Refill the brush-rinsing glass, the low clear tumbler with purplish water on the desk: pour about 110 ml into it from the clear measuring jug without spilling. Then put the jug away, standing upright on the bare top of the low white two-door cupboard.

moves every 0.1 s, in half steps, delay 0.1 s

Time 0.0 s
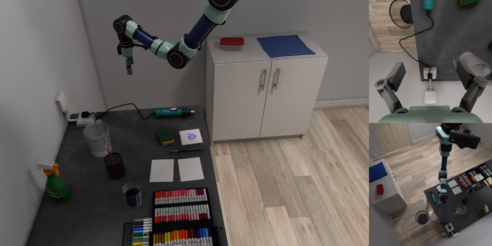C540 R429698589500600500508500400096e494664556

hold
B502495500
B506483500
B511470500
B513464500
B511470500
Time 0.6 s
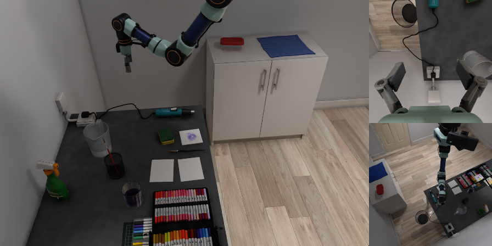C540 R425698596500600500508500400096e491664562

B505485500
hold
hold
hold
hold
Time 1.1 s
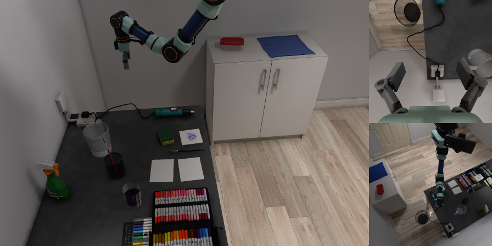C540 R422698602500600500508500400096e487664569

hold
hold
R498502496500498500500
R492504493499494502500
R487506487501486503500
R481504482500480504500
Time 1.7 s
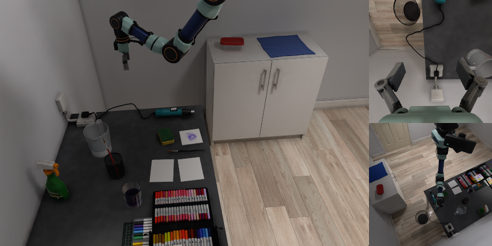C540 R421699601499600500511500401096e487664569

R474500473499474506500
R470498468498468508500
R468496464498464508500
R464496462498462508500
R462494463497462510500
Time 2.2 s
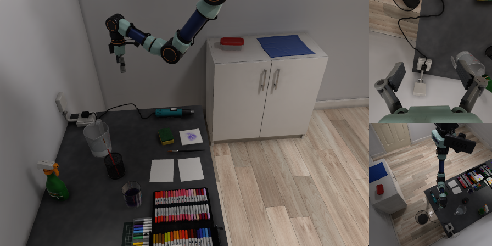C540 R413698592493600497541500409096e485663566

R464494462495464509500
R466492463495464509500
R464492462495462509500
R467492462494462506500
R469494463494462506500
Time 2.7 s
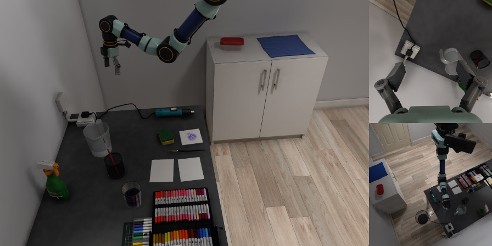C540 R404697582489599490569500427096e480660565

R467494462493462508500
R470496461491464507500
R473496460492464505500
R474496459492462505500
R473496460492462505500
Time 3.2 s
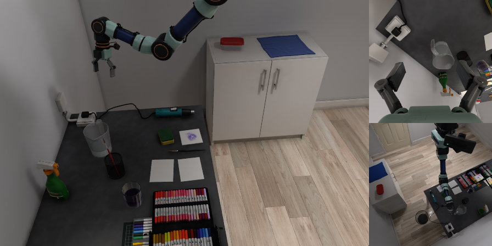C540 R397696572490597480589500455096e474656563

R471496462491464504500
R474496461492464502500
R474496459492462502500
R475494460492464502500
R476496462492466502500
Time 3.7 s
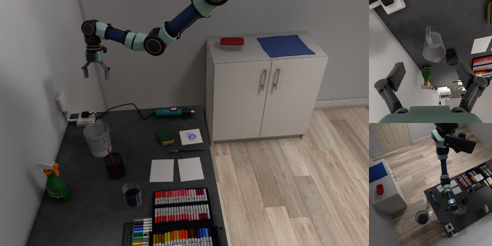C540 R391695563496596471599499484096e468650562

R481496470492472502500
R484496476495476501500
R489498484497484501500
R493498489497490501500
R498500496
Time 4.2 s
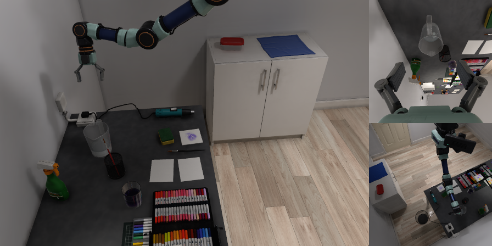C540 R386694556502594466600500506096e460641561

hold
hold
hold
R500504500
R500512500e500512500
R500526500e500528500
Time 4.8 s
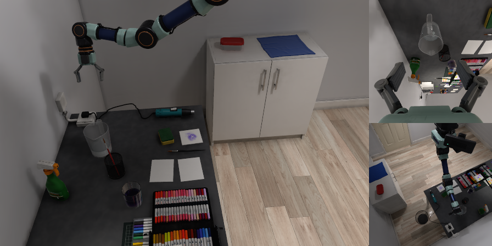C540 R386695556502594466600500506096e460641561

R500540500e500542500
R500552500e500546500
R500556500e500544500
R500550500e500544500
R500544500e500544500
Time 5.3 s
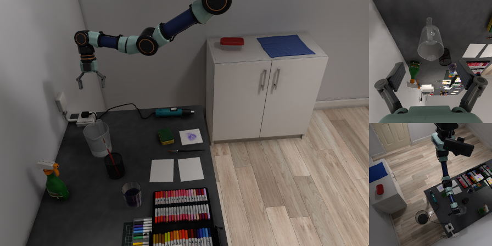C540 R386705556502594466600500506096e460650561

R500540500e500542500
R500542500e500542500
R500540500e500542500
R500540500e500544500
R500542500e500544500
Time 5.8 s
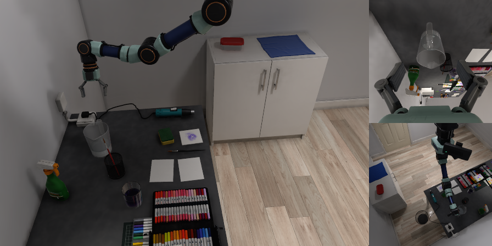C540 R386716556502594466600500506096e460661561

R500544500e500544500
R500542500e500542500
R500538500e500542500
R500528500e500540500
R500516500e500528500
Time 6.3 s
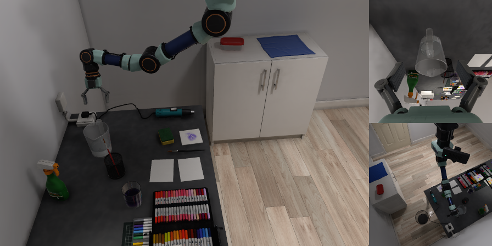C540 R386727556502594466600500506096e460672561

hold
hold
hold
hold
R499508497500500500460
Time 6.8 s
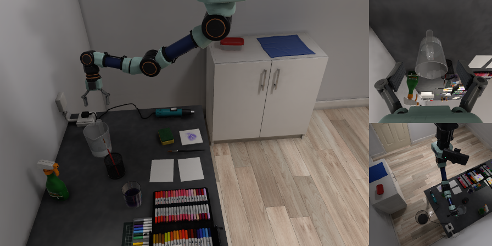C540 R386729556502594466600500506096e460675561

R500516493500500500460
R500530488500498500460
R499542483500498500460
R499556474500498500467
R500564469502498501500
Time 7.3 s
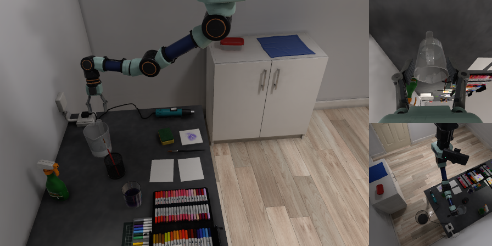C540 R386736553503594466600500507057e460675560

R501564468502498501500
R500552472
R500540477
R500530481500500500489
R499522486
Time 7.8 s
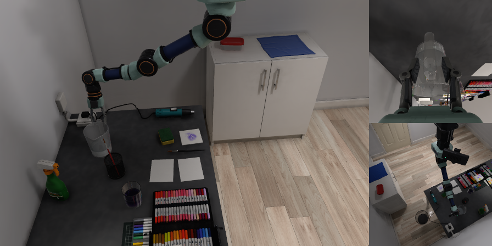C540 R386750545503594466600499509040e456671556

R499516490
R500510496
hold
hold
R500500500500500500466
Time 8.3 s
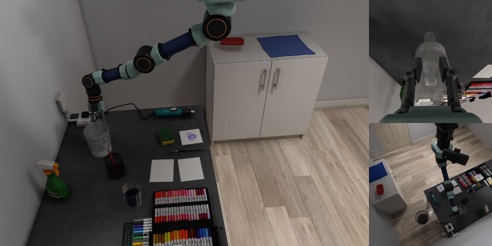C540 R386752544503594466600500508034e454667556

hold
hold
hold
hold
hold
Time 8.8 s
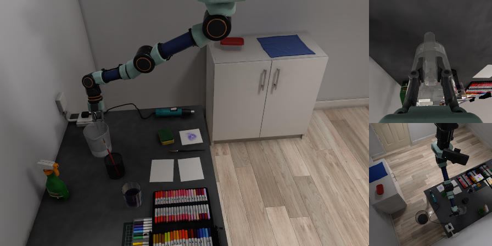C540 R386753544503594466600500508020e454667556

hold
hold
R500498500
R500494500
R498488499
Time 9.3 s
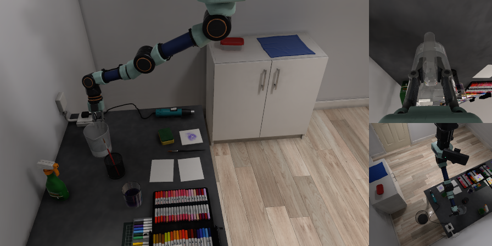C540 R387752544503594466600499508019e455669555

R496476495
R495464492
R493446491
R493436489
R491436488
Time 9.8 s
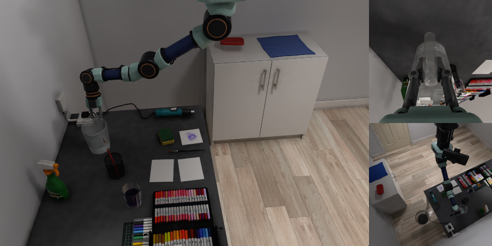C540 R385744542503594467600500508019e458674554

R494450490
R493462491
R496476495
R498486496
hold
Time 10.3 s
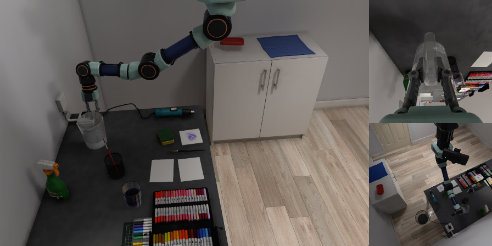C540 R384734540503594467600500508019e459675553

hold
hold
R498492496499498502500
R493484491502496501500
R489474484504494500500
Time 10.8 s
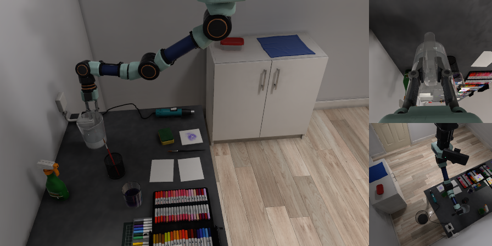C540 R384733539503595468600500509019e459675553

R483462478509490501500
R479450469512488503500
R474438459519484504500
R469426447522480506500
R469422439524476507500
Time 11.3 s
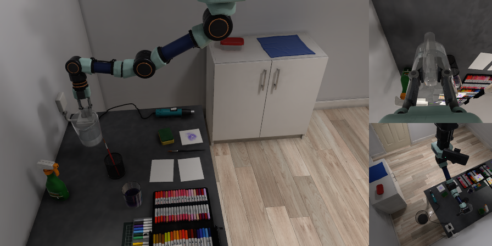C540 R378720530503599484598500522019e453665543

R477430430524474507500
R483444423521472508500
R497466412516470508500
R508482405515466509500
R521500398512464507500
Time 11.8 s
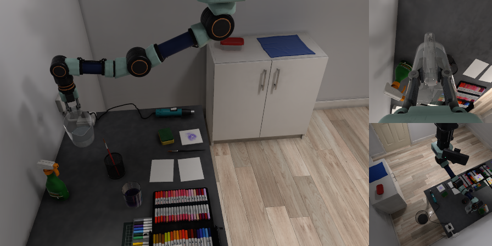C540 R376708509497600504588501547019e452657526

R528512395509464508500
R530516392509464508500
R531520393509464508500
R533520390507464509500
R533518394507466509500
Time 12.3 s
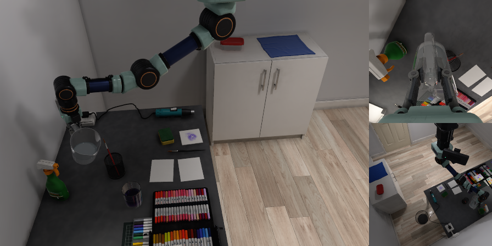C540 R383712485487598512571501571019e458661513

R534520392506464510500
R533520394506464510500
R536522400506464510500
R539522411504466512500
R549526438505470515500
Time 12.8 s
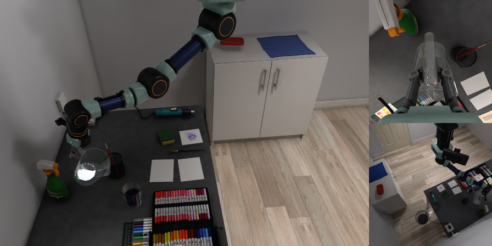C540 R392718458473596512545501589019e467663499

R554526472506476517500
R551522500508486519500
R540516515506494517500
R528510515506498517500
R525508513505500515500
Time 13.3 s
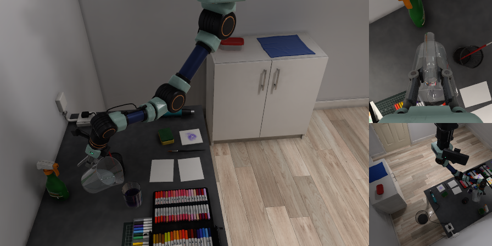C540 R404724454456589512530502595019e483682500

R522504506505500515500
R515502506506500513500
R511502502504500509500
R507500500500502507500
hold
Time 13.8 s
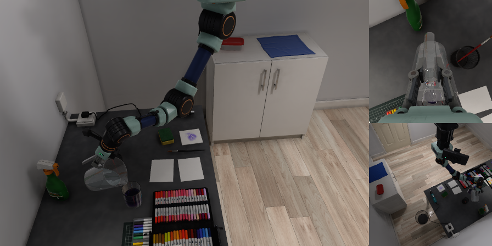C540 R409725456446582516530502595019e491690503

R503498499502500501500
hold
hold
hold
R502498497504500505500
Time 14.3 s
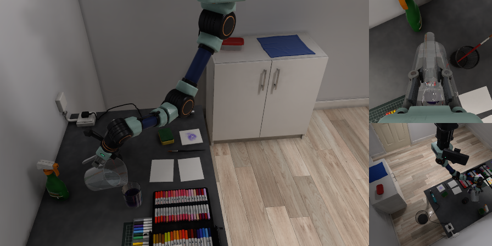C540 R409725456445582516530501595019e492690503

R505496491507500509500
R511494490506500510500
R511490493504500509500
R509490496503500507500
R507492497501500505500
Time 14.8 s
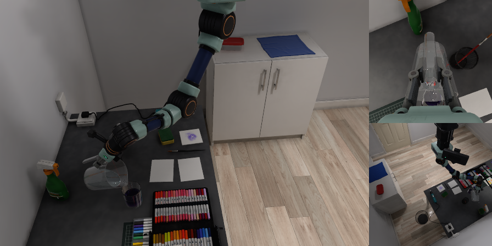C540 R411724455439577520530500595019e494691502

R504492498501500505500
R505494499
R505494496502500504500
R504494498502500504500
R504496498502500504500
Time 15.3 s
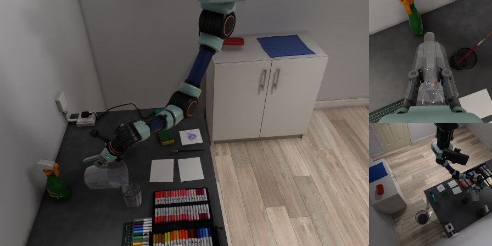C540 R413723454436574521530499595019e496692501

R503496499501500503500
hold
R501496498499500502500
R500496500501500503500
R503496499
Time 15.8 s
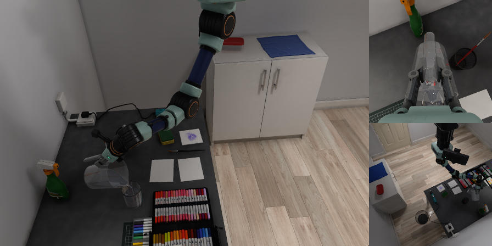C540 R413723454435573521530499595019e497693502

R503496499501500503500
hold
R501496498501500503500
R501496498
hold
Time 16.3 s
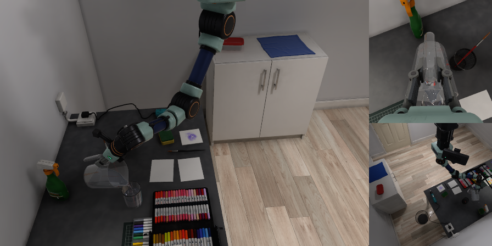C540 R413722454434572521530500595019e497693502

R501496498501500503500
R501496498
R504496498
hold
R503496499501500503500
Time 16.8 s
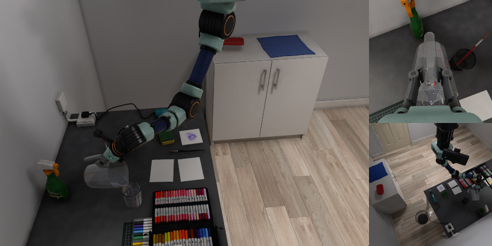C540 R414722454433571522530500595019e498693502

hold
hold
hold
hold
hold
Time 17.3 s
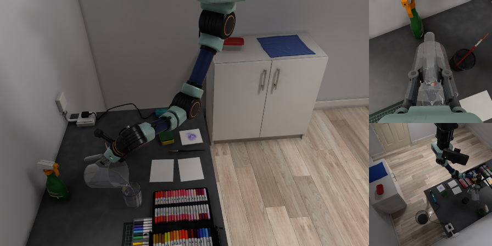C540 R414722454432570522530500595019e498694502

hold
R501496498501500503500
hold
R504496498501500503500
hold
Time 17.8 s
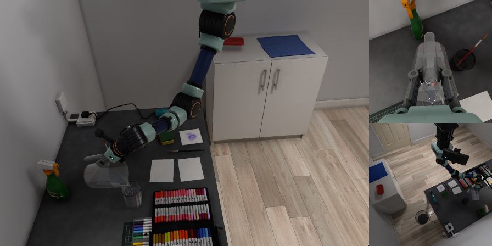C540 R414721454431569522530500595019e499694502

R503496499501500503500
R501496498
R501496498501500503500
hold
hold
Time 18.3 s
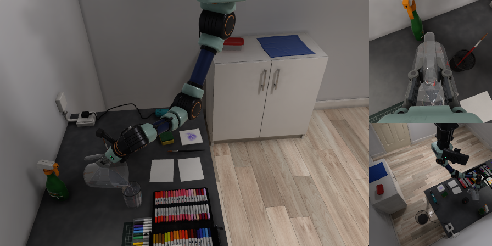C540 R415721453430568522530500595019e499694502

hold
R503498499502500501500
hold
R503498499501500503500
hold
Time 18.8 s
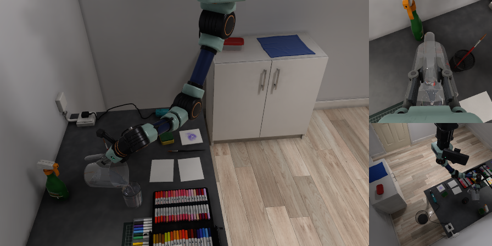C540 R415721453430567523530499595019e500694502

R501496498
hold
hold
hold
hold
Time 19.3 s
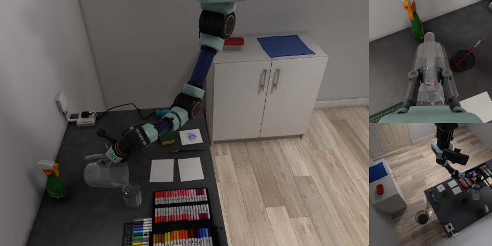C540 R415721453429567523530500595019e500694502

R498500499
R495504501499500495500
R488508504497500489500
R483510506495500485500
R483512506495500485500
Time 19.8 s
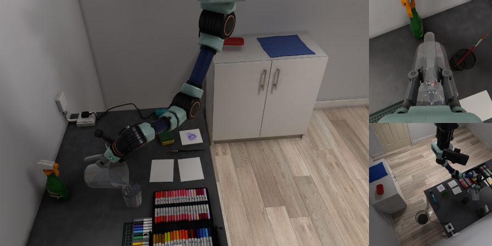C540 R413723454434572521530499595019e497693502

R486510503496500488500
R491506504497500493500
R495500501
R497498501500500500500
hold
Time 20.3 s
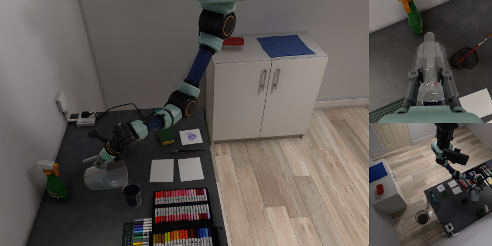C540 R411724455439577520530500595019e494691502

hold
hold
hold
hold
hold
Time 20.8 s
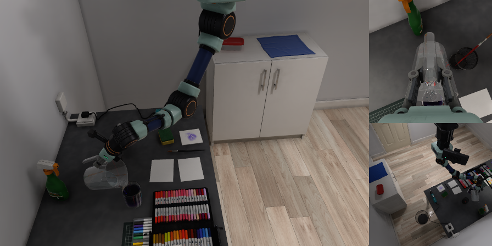C540 R411724455439577520530500595019e494691502

hold
hold
hold
hold
hold
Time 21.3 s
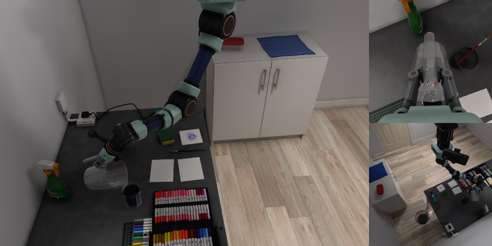C540 R411724455439577520530500595019e494691502

hold
hold
hold
R497498501499500497500
R495500501498502492500
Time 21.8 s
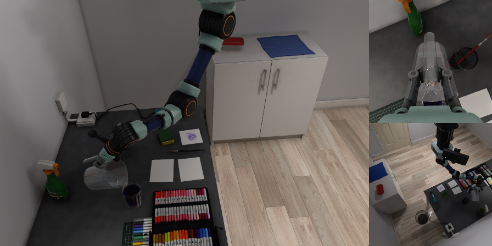C540 R411724455439577520530500595019e494691502

R489498503496502488500
R485498505493504484500
R481496505492506479500
R475496506490512473500
R476490504489518472500
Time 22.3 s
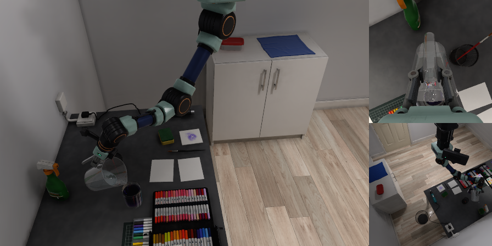C540 R407724456452586518534500594019e489687501

R477486503488526477500
R484484500489530479500
R487482499490532482500
R489480498489534484500
R492482498489536487500
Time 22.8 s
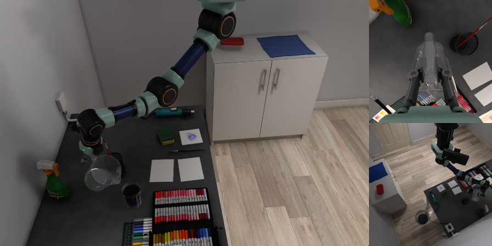C540 R403721456477596517559500581019e474669496

R489482498488536488500
R488480497488536488500
R488480500487536487500
R489480503486536489500
R489482510485534491500
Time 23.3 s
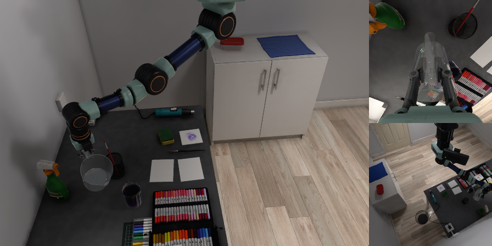C540 R400717456493599511582500557019e465654496

R487484518486534492500
R484486530485536491500
R483486544484536492500
R483488560482536494500
R481492570484534495500
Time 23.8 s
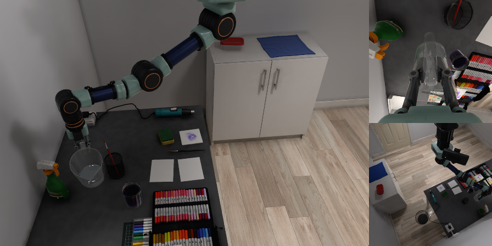C540 R396713465501600497596500529019e462660506

R479492578484534495500
R479492583484536495500
R478492587483538497500
R479494585484536500500
R479492585483534501500
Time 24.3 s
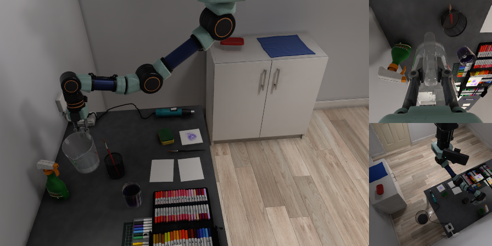C540 R391712484500599484600500500019e461670518

R477492584483534501500
R477492582485534502500
R479492574486530503500
R485494561489524503500
R486494550491520504500
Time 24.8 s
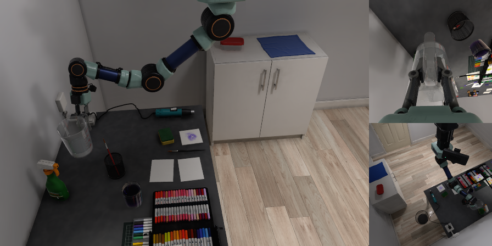C540 R386710505492595471596500471019e462678533

R490496532492514502500
R495496520495510501500
R497496510
hold
hold
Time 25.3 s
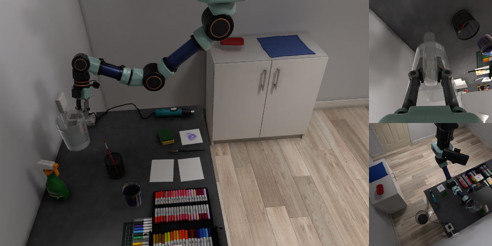C540 R384710511488594469593499462019e463680538

hold
R500498500497500501500
hold
B498498496
B495494490
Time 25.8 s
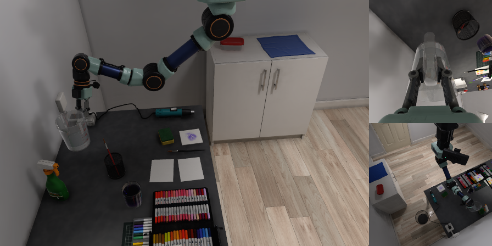C540 R384710512488594468592499462019e463680539

B491488482
B486482474
B482478467
B479474460
B475469453
